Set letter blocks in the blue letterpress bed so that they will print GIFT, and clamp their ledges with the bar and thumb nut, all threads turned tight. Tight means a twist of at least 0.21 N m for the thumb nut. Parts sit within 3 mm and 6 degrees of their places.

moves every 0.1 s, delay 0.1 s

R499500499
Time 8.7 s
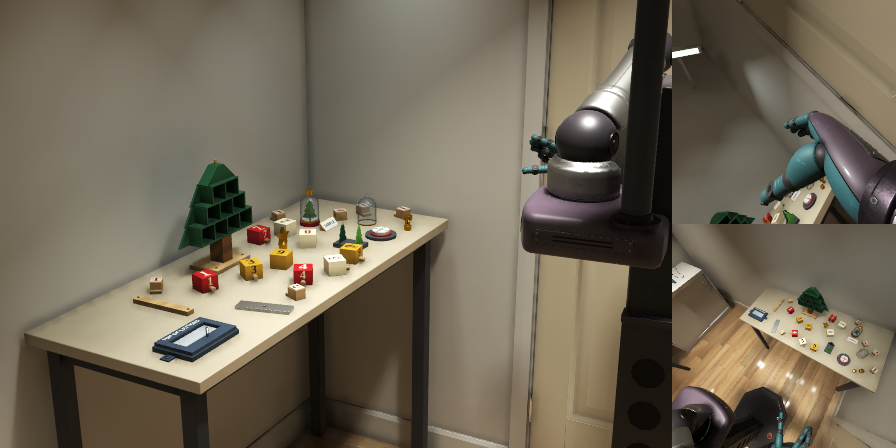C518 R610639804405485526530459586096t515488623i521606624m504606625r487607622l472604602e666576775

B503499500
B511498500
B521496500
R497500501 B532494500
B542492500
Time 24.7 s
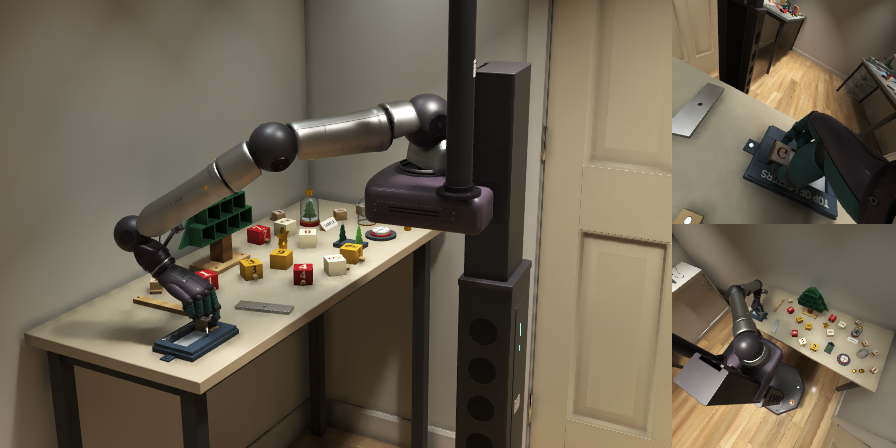C518 R427706723517597518587494451019t515523624i515569625m506545563r490543556l478542551e467612723

Rt500492500i500508500m500499506r500497503
Rt500492500m500498507r500498506l501498505
Rt499494500m500499507r500499504l500500504
Rm500500505r500500503l500499503
Rm500501504r500500502l500500502
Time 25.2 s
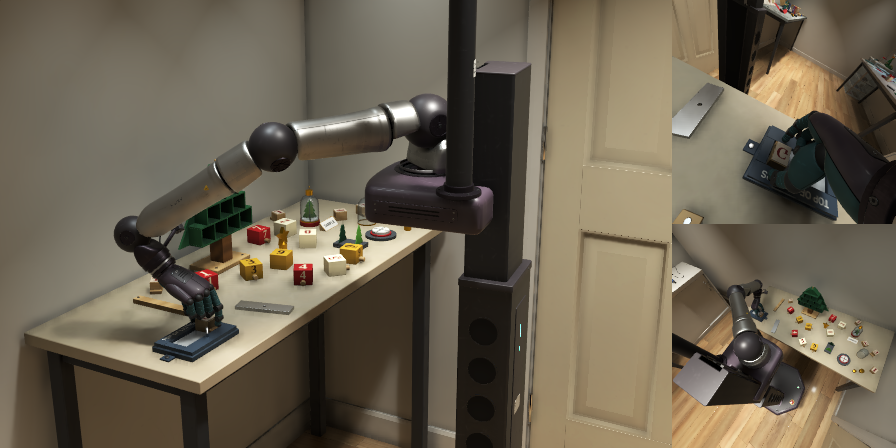C518 R427706723517597518587494451031t515514624i515578625m506543570r490541561l478540555e467612723

R501496501r500500502
R501490501t500499500r500500502l501500502
R503481504500501501500t500502500r500500502
R508470511500503502500t500503500r500500502l500500502
R516466524500506503500r500500502
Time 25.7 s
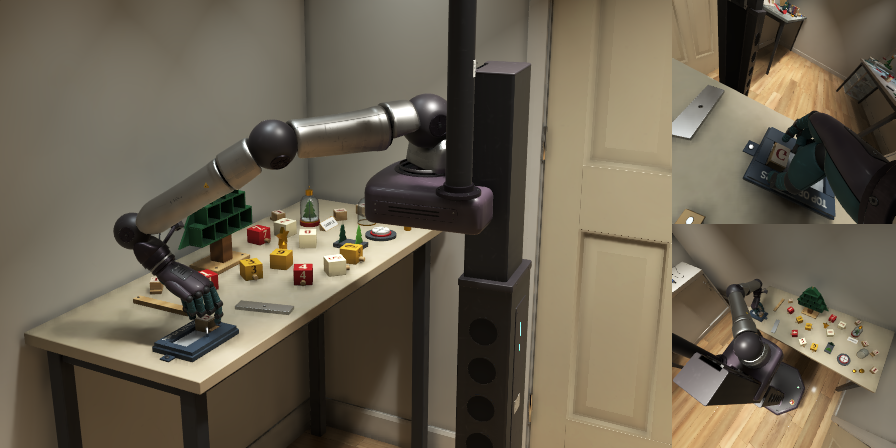C518 R427704724517597518587494451034t515512624i515578625m506544574r490540564l479540558e467610722

R527470542500509505500l500500501
R536479557499512507500t500501500
R542485566499515509500
R544490569499518510500
R544492570500521511500
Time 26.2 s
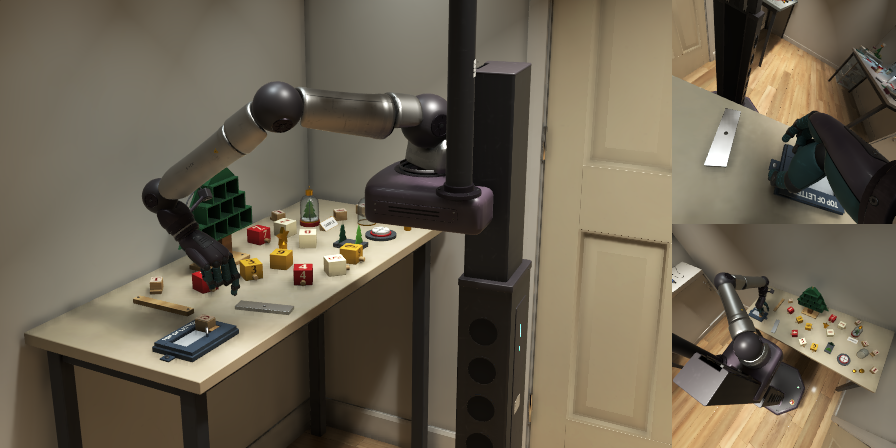C518 R436693741511598515580500440031t515515624i515578625m506544574r490540566l478540559e470590720

R544494569500523512500
R544495568500526512500
R544496567500528513500
R543496565499531514500
R541497564499533515500
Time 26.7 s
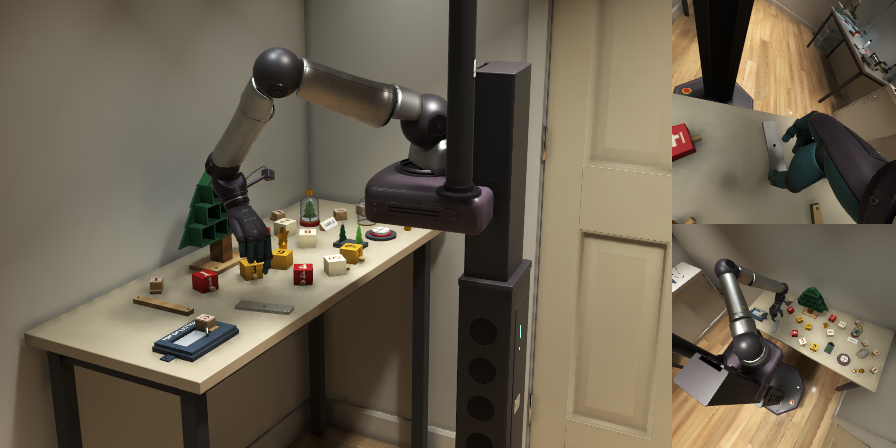C518 R453691770498599512554511416031t515515624i515578625m506544574r490540566l478540559e469576732

R540497563499535515500
R539498561498537514500e497492566
R538498559498538513500e499498567
R537499558497540513500
R536499557497540512500
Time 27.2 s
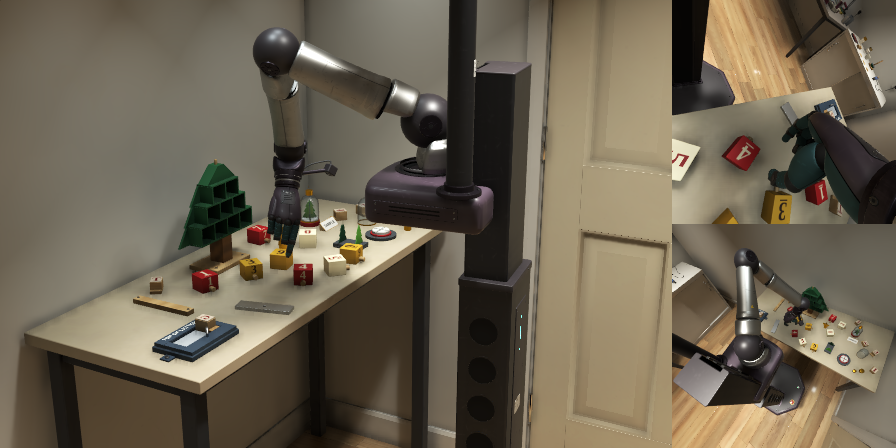C518 R468690796484598514503514401031t515515624i515578625m506544574r490540566l478540559e467570758

R536499557497541511500
R535499556497542509500
R535499555497542508500
R534500555497543506500e521509557
R534500555497543505500e522509551
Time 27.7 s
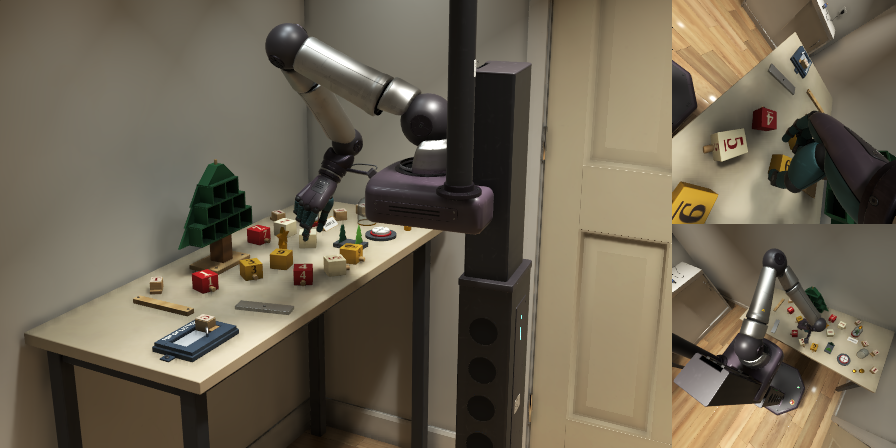C518 R482690820480596520445506417031t515515624i515578625m506544574r490540566l478540559e472571788

R533500555497543504500e522507544
R533500556497543503500e523505539
R533500556498542501500
R534500557498542500500
R534500558499541498500
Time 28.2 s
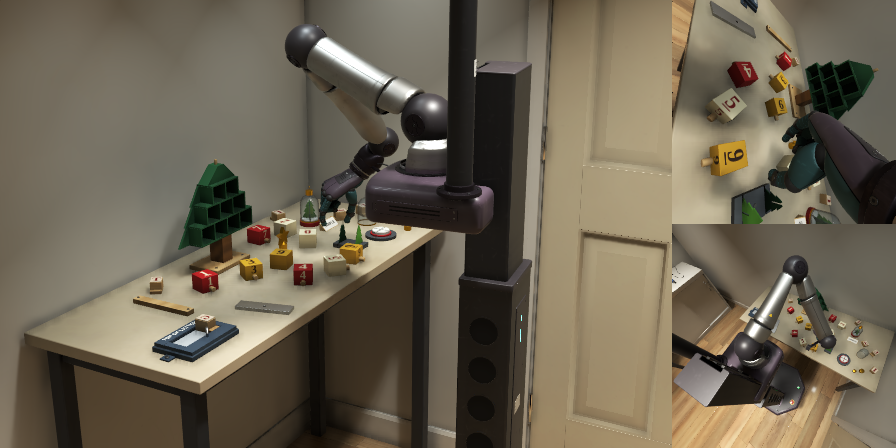C518 R496690844490596526406499465031t515515624i515578625m506544574r490540566l478540559e481574807

R535500560500540497500
R535500561501538496500
R536501563502537496500e509508514
R537502564503534496500
R537502566503532495500
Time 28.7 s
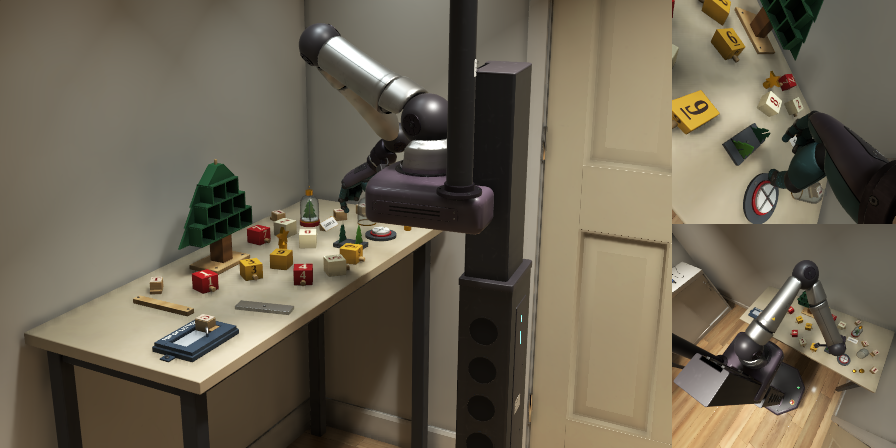C518 R510690870508596525402503522031t515515624i515578625m506544574r490540566l478540559e488575816

R538502567504529495500
R539503568504526495500e515519521
R539504568504523495500e517523523
R539506568504520496500e521526525
R539508568504518496500e526529527
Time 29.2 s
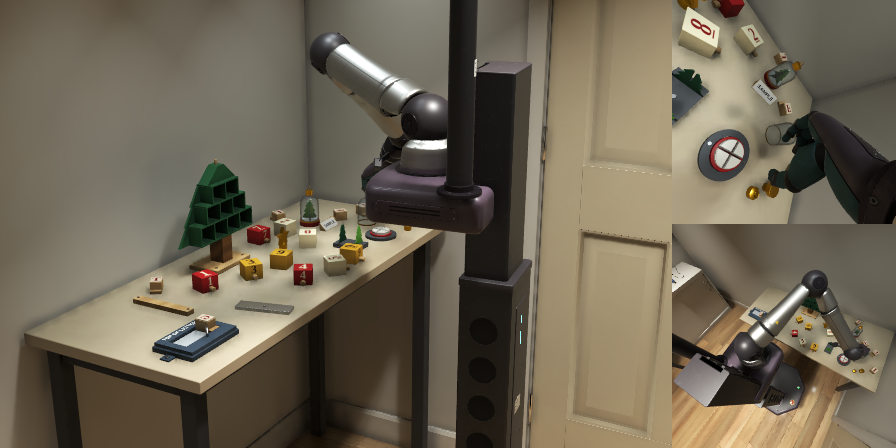C518 R527692898525594522420507560031t515515624i515578625m506544574r490540566l478540559e494582824

R536512562503515497500e528533527
R529515551503511497500
R520516536502508498500
R510514520
R504509508
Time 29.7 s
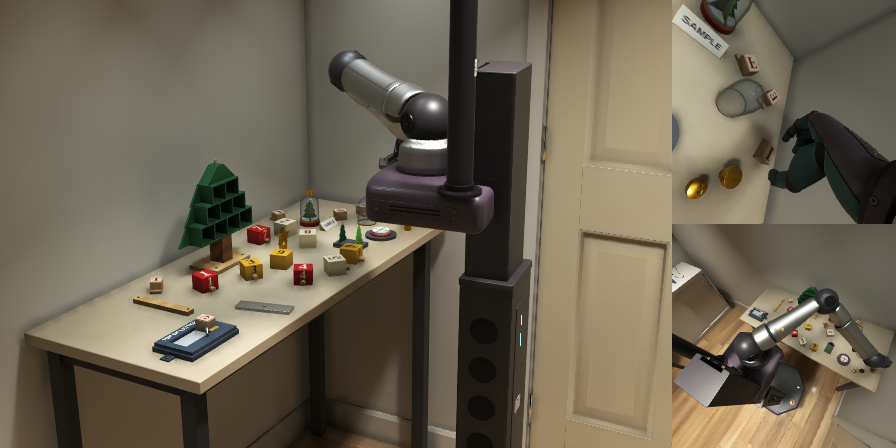C518 R540697922533593519435507576031t515515624i515578625m506544574r490540566l478540559e504594835

hold
R500501499
hold
hold
hold
hold
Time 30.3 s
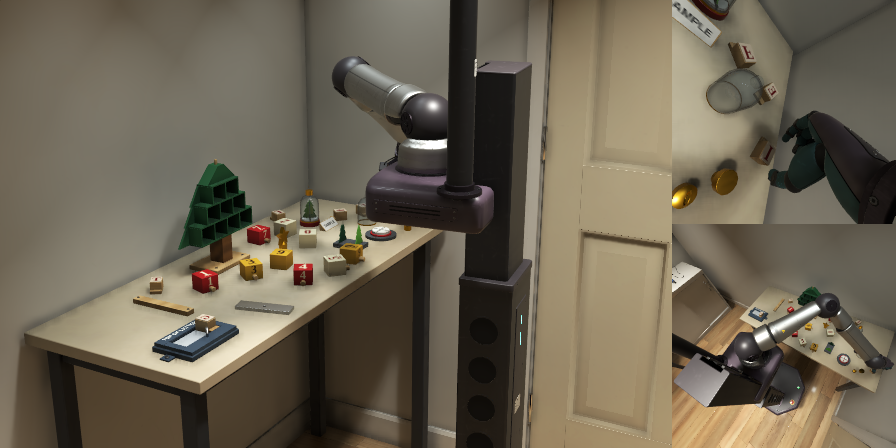C518 R541700925533592519436507577031t515515624i515578625m506544574r490540566l478540559e506597836

R499499498
hold
R499498498
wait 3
R500502499
R500506498501500500500
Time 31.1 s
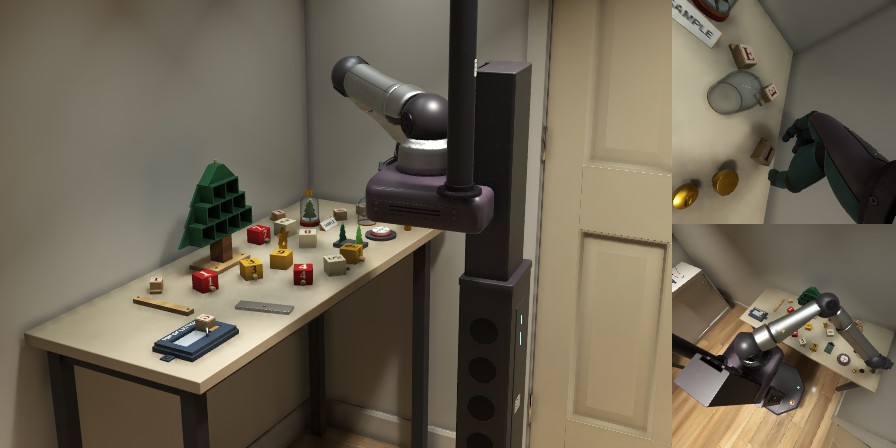C518 R541700924533592519436507576031t515515624i515578625m506544574r490540566l478540559e505597836

R500512498
R499516498
R500517499
R500516499
R501512499
